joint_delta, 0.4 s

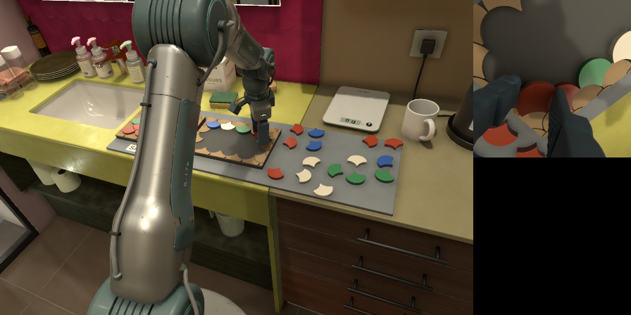R joints -6 38 92 9 39 55, 665 93 874, 17 11 -98, 80 57 21, 37. Torso joints 109. Base. Camera -76 -242 1500, 65 37 -67, 40 -91 -12

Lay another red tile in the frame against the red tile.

R503502500501498497494 B500500500
